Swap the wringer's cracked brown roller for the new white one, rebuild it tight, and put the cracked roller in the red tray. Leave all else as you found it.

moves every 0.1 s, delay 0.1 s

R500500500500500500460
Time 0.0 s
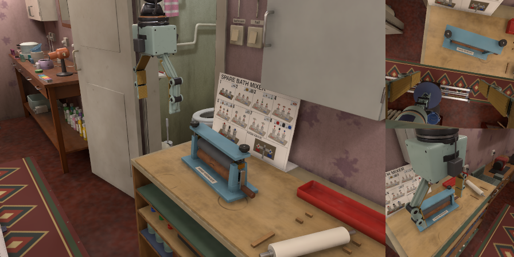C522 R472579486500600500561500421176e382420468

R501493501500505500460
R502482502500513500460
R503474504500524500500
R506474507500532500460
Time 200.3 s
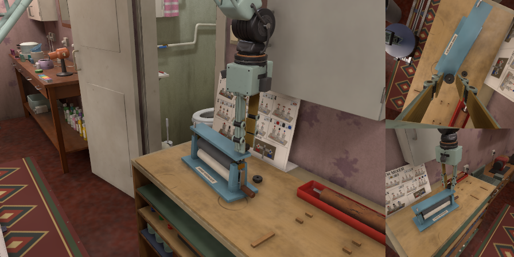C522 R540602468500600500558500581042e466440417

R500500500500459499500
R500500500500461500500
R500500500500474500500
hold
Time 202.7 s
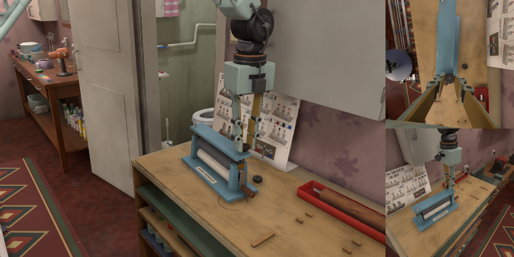C522 R540602468500600500594500533030e466440417

R500500501500542500500
R500500501500541500500
R500500501501541500500
R501500501501542500500
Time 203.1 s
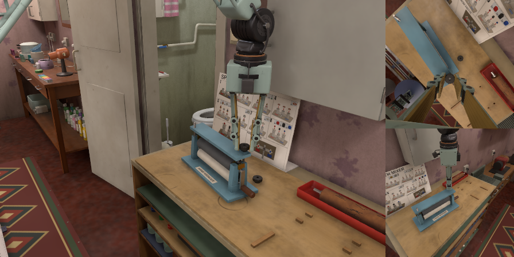C522 R539602468500600500596500472030e466440417

R501500501500542500500
R501500501500541500500
R501500501501541500500
R501500501501542500500
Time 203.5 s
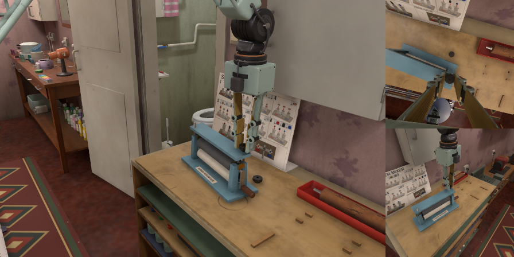C522 R539602468500600500556500417030e466440417

R501500501501542500500
R501500501501542500500
R501500501500541500500
R501500501500541499500
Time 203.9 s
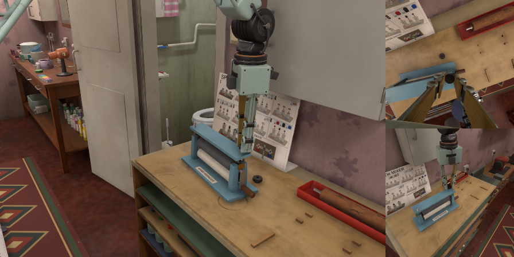C522 R539602468500600500498500400030e466441417

R501500500501542499500
R501500500501542500500
R501500500501541500500
R501500500500541500500
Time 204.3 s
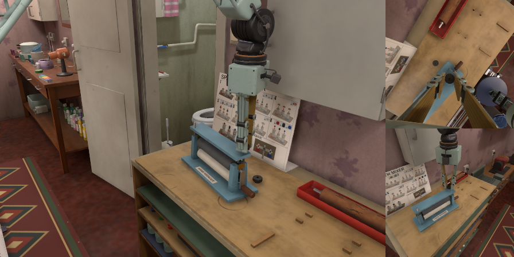C522 R539602468500600500447500415030e466440417

R501500500500541500500
R500500500500542499500
R500500500500541499500
R500500500500541500500
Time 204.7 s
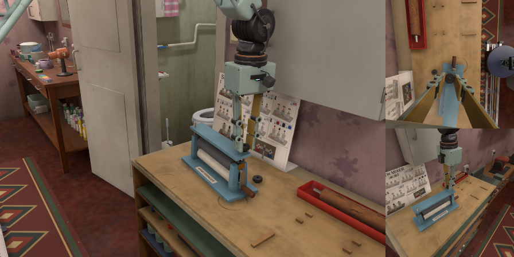C522 R539602468500600500405500470030e466440417

R501500500501541500500
R500500500500541500500
R500500500500537500500
R500500500500522500500
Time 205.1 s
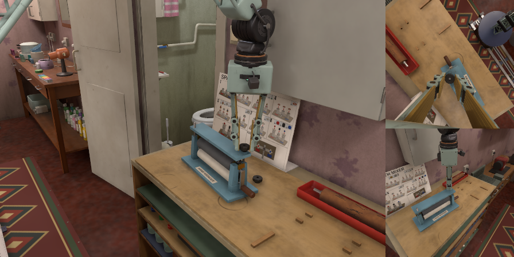C522 R540602468500600500403500523030e466441417

hold
R500500500500501500500
hold
R500500500500500500511
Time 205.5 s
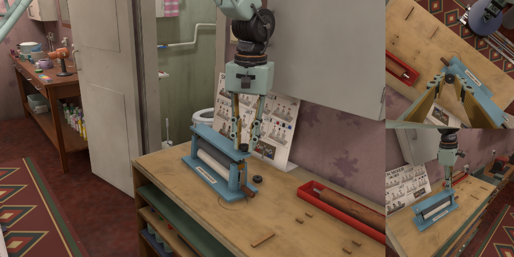C522 R540602468500600500409500541030e466440417

hold
hold
hold
R500500500500496500500
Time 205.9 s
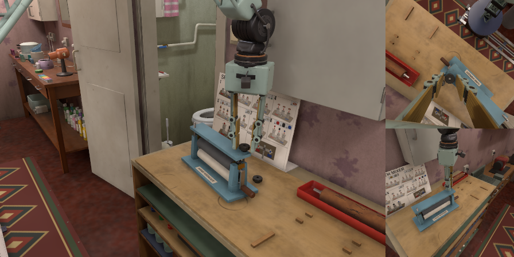C522 R540602468500600500409500541042e466440417

R500500500500481500500
R500500500500467500500
R500500500500460500500
R500500500500459500500
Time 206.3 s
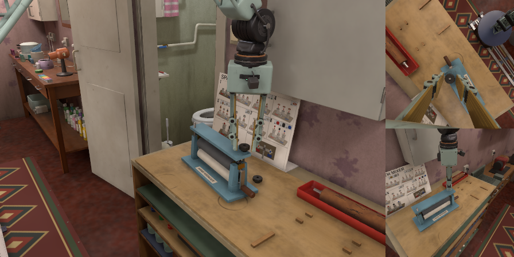C522 R540602468500600500400500501042e466440417

R500500500500459500500
R500500500500459500500
R500500500500459500500
R500500500500459500500
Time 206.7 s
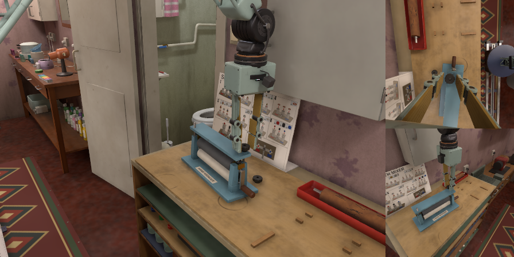C522 R540602468500600500414500450042e466440417

R500501500500459500500
R500501500500459500500
R500500500500459500500
R500500500500459500500
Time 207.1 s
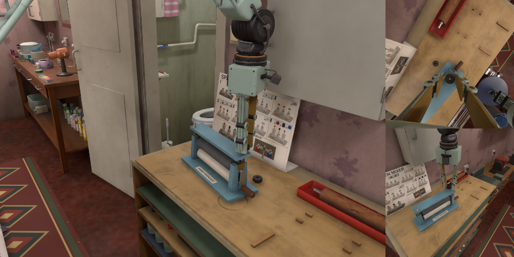C522 R540602468500600500466500406042e466441417

R500500500500459500500
R500500500500459500500
R500500500500459500500
R500500500500459500500
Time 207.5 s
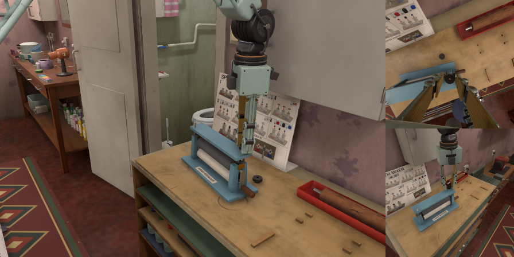C522 R540602468500600500519500402042e466441417

R500500500500459500500
R500500500500459500500
R500500500500459500500
R500501500500459500500
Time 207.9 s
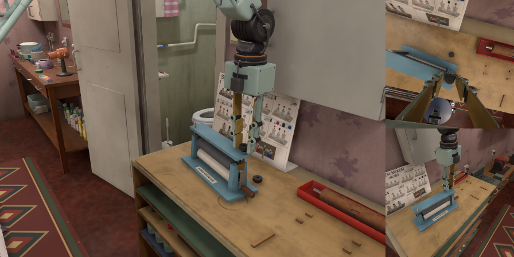C522 R540602468500600500578500437042e466441417

R500500500500460500500
R500500500500459500500
R500500500500459500500
R500500500500459500500
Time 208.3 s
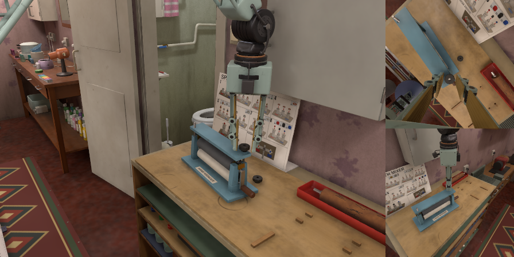C522 R540602468500600500600500493042e466441417

R500500500500459500500
R500500500500459500500
R500500500500459500500
R500500500500459500500
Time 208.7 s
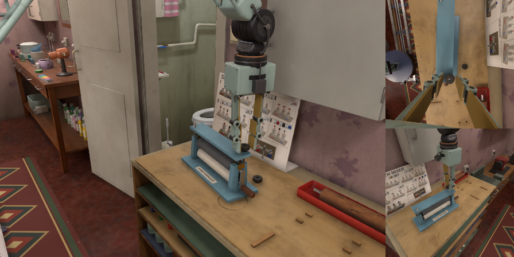C522 R540602468500600500585500552042e466441417

R500500500500459500500
R500500500500459500500
R500500500500459500500
R500500500500459500500
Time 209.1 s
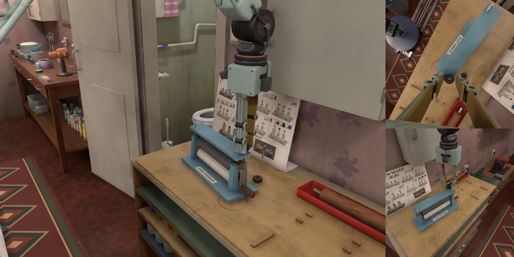C522 R540602468500600500546500589042e466441417

R500500500500459500500
R500500500500466500500
R500500500501482500500
hold
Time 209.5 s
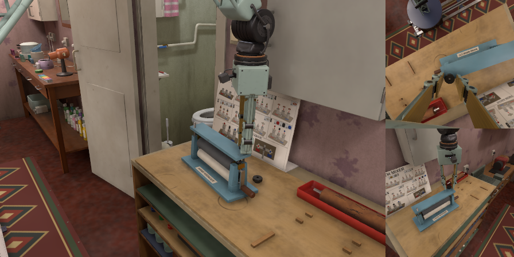C522 R540602468500600500493500600042e466441417

R500500500500500500500
hold
hold
R500500500500500500460
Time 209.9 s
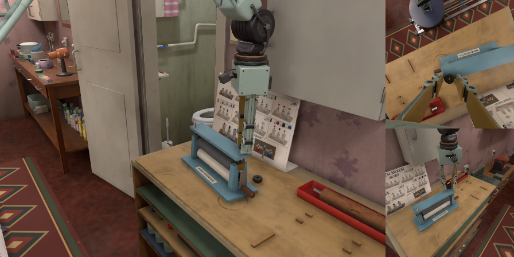C522 R540602468500600500493500600042e466441417

R500500500500500500460
R500500500500500500460
R500500500500500500460
hold
hold
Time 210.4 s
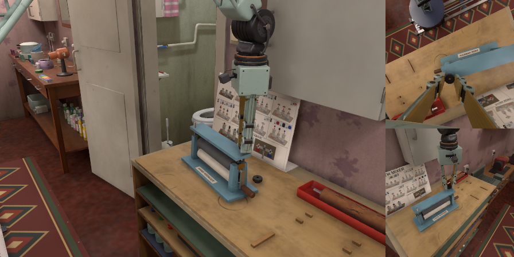C522 R540602468500600500493500600030e466441417

R500500500500506500500
R500500500500522500500
R500500500500536500500
R500500501500541500500
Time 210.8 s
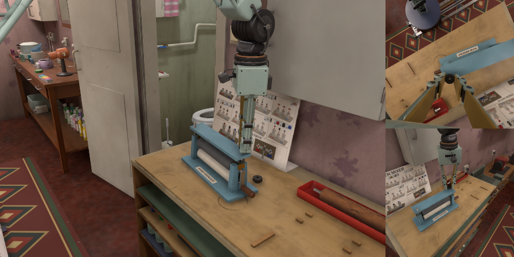C522 R540602468500600500507500600030e466441417

R500500501500541500500
R500500501500541500500
R500500501500541500500
R500500501500541500500
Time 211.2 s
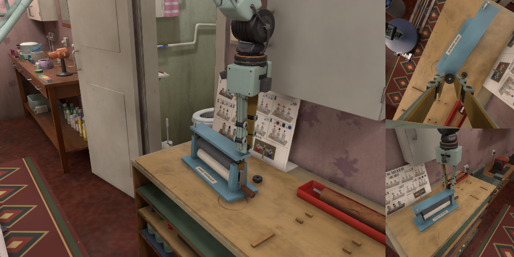C522 R540602468500600500569500572030e466441417

R500500501500541500500
R500500501500541500500
R500500501500541500500
R500500501500541500500
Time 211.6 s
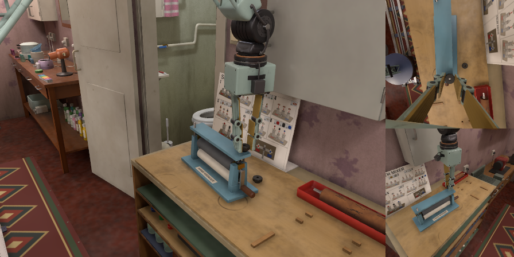C522 R540602468500600500596500526030e466441417

R500500501500541500500
R500500501500541500500
R500500501500541500500
R500500501500541500500
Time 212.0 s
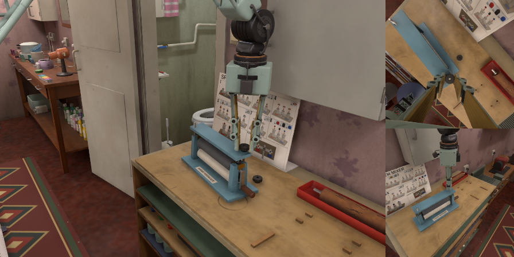C522 R539602468500600500594500466030e466441417

R501500501500541500500
R501500501500541500500
R501500501500541500500
R500500501501541500500
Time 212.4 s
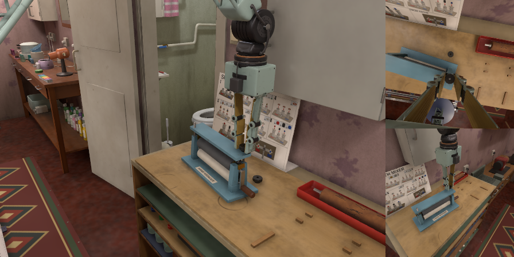C522 R539603468500600500550500414030e466441417

R500500501500541500500
R501500501500541500500
R501500501500541500500
R501500500500541500500
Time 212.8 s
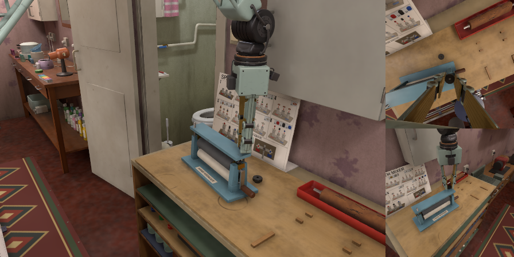C522 R539603468500600500491500400030e467441417

R500500501500541499500
R501500500500541499500
R500500500501541500500
R501500500501541500500
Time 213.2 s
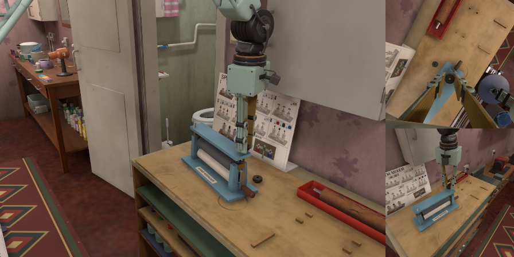C522 R539603468500600499441500419030e466441417

R500500500500541500500
R500500500500541500500
R500500500500541500500
R500500500500541500500
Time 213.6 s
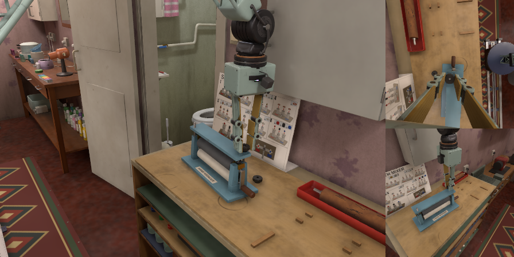C522 R539603468500600500405500468030e466441417

R500500500500541500500
R500500500500541500500
R500500500500532500500
R500500500500515500500
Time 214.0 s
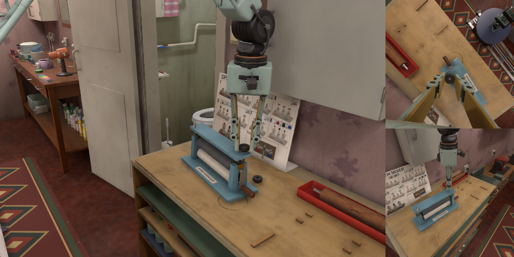C522 R540603468500600500406500535030e467441417

R500500500500504500500
hold
hold
R500500500500500500512
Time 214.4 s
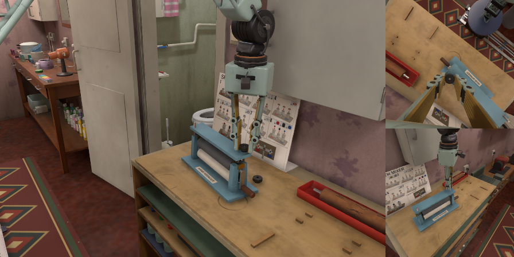C522 R540603468500600500409500542030e466441417

hold
hold
hold
hold
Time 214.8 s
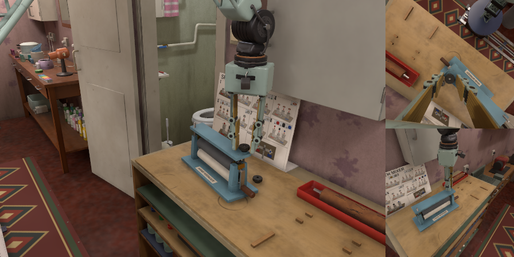C522 R540603468500600500409500542043e466441417

hold
R500500500500490500500
R500500500500474500500
R500500500500463500500
R500500500500459500500
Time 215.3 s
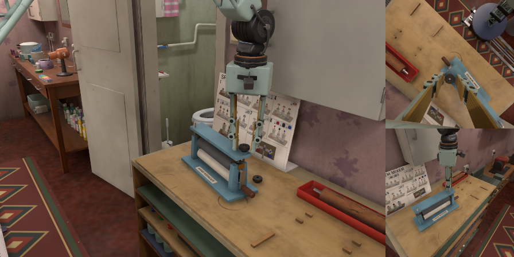C522 R540603468500600500402500518042e466441417

R500500500500459500500
R500500500500459500500
R500500500500459500500
R500500500500459500500
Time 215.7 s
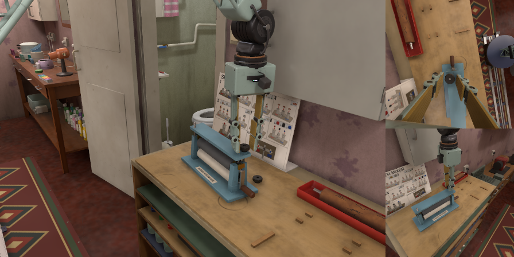C522 R540603468500600500406500465042e466441417

R500500500500459500500
R500500500500459500500
R500500500500459500500
R500500500500459500500
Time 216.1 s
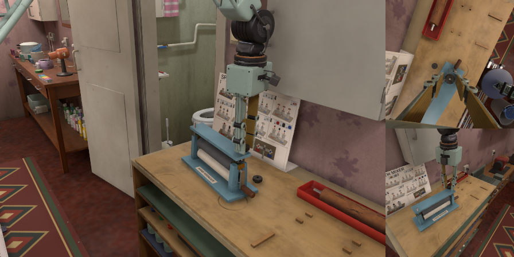C522 R540603468500600500451500413042e466441417

R500500500500459500500
R500500500500459500500
R500500500500459500500
R500500500500459500500
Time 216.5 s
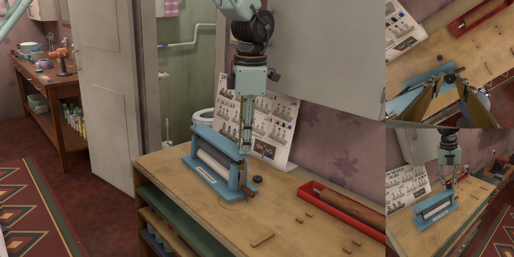C522 R540603468500600500510500400042e466441417

R500500500500459500500
R500500500500459500500
R500500500500459500500
R500500500500459500500
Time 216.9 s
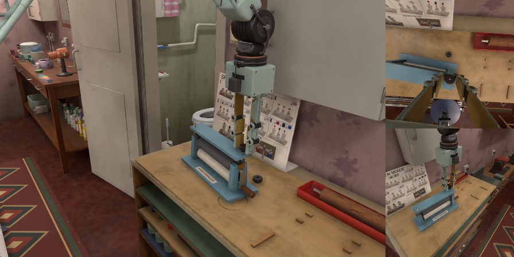C522 R540603468500600500566500425042e466441417

R500500500500459500500
R500500500500459500500
R500500500500459500500
R500500500500459500500
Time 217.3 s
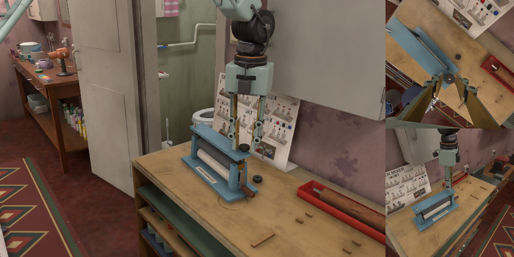C522 R540603468500600500597500477042e466441417

R500500500500459499500
R500500500500459499500
R500499500500459500500
R500500500500459500500
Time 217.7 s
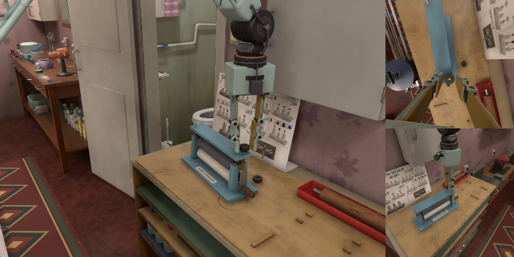C522 R540603468500600500595499530042e466440417

R500500500500459500500
R500500500500459500500
R500500500500459500500
R500500500500459500500
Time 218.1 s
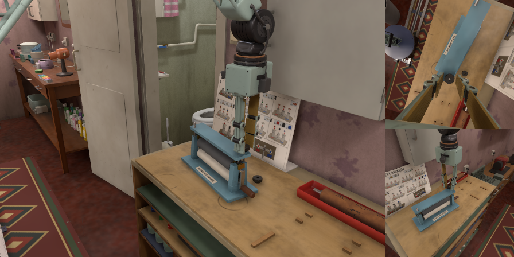C522 R540603468500600500554500584042e466441417

R500500500500459500500
R500500500500460500500
R500500500500472500500
R500499500500488500500
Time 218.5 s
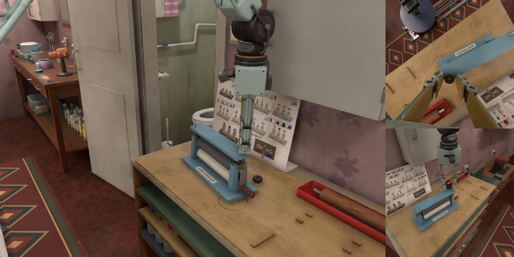C522 R540603468500600500504500600042e466441417

R500500500
hold
R500500500500501500460
R500500500500500500460
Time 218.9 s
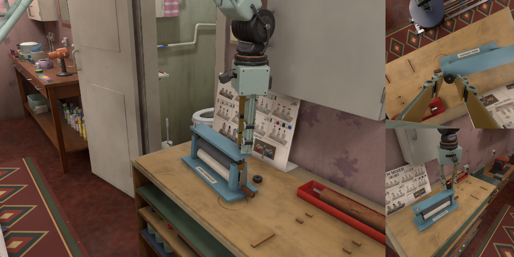C522 R540602468500600500493500600043e466441417

R500500500500500500460
R500500500500500500463
hold
hold
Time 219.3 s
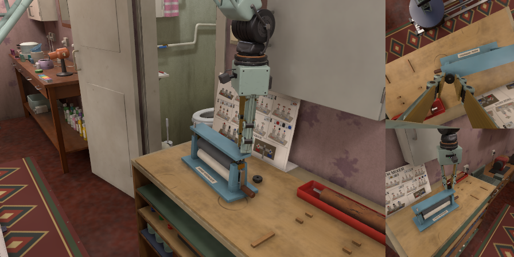C522 R540602468500600500493500600031e466441417

R500500500500501500500
R500500500500512500500
R500500501500529500500
R500500501500539500500
R500500501500541500500
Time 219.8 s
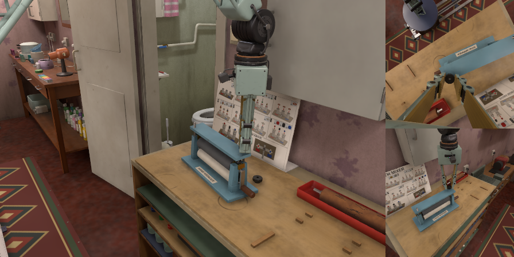C522 R540602468500600500513500599031e466441417

R500500500500541500500
R500500500500541500500
R500500501500541500500
R500500501500541500500
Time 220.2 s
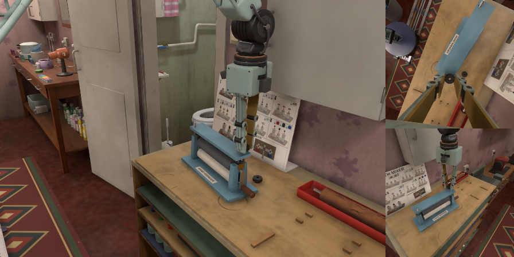C522 R540602468500600500574500568031e466440417

R500500501500541500500
R500500501500541500500
R500500501500541500500
R500500501500541500500
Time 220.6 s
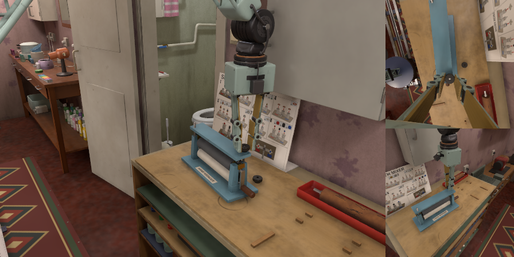C522 R539602468500600500599500513031e466441417

R500500501500541500500
R500500501500541500500
R500500501501541500500
R500500500501541500500
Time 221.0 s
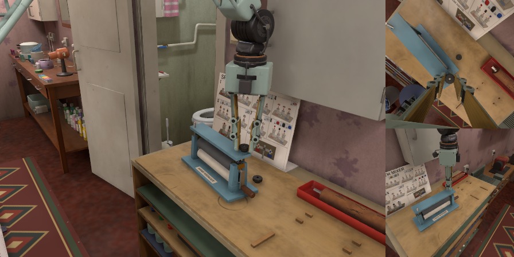C522 R539603468500600500588500453031e466441417

R500500500500541500500
R500500501500541500500
R500500501500541500500
R500500501501541500500
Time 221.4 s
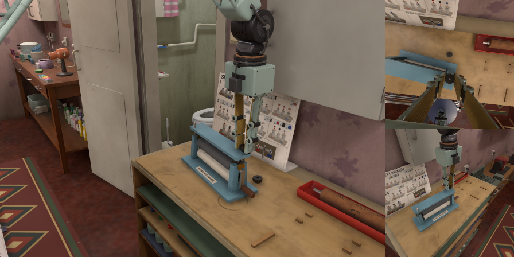C522 R539603468500600500545500411031e466441417

R501500500501541500500
R501500500500541500500
R500500501501541500500
R500500501501541500500
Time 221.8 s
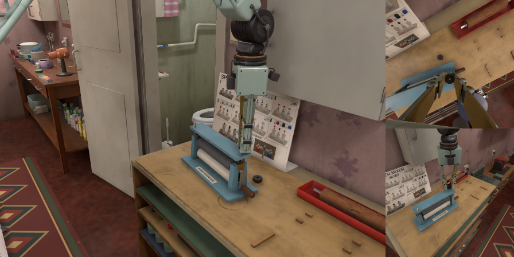C522 R539603468500600500485500401031e466441417

R500500501500541500500
R501500500501541500500
R500500500501541500500
R500500500500541500500
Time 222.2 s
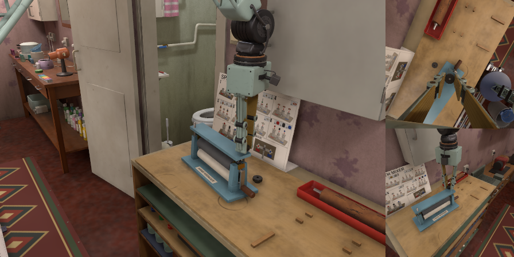C522 R539603468500600500431500428031e466441417

R500500501500541500500
R500500500500541500500
R500500500501541500500
R500500500501541500500
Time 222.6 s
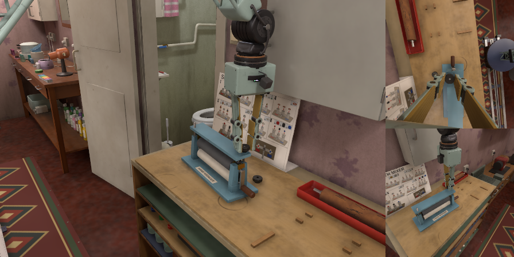C522 R539603468500600500404500474031e466441417

R500500500500542500500
R500500501500540500500
R500500501500526500500
hold
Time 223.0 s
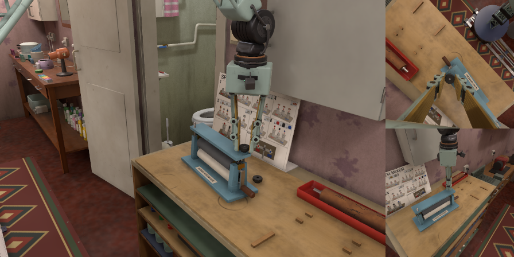C522 R540603468500600500406500534031e466441417

hold
hold
R500500500500500500511
hold
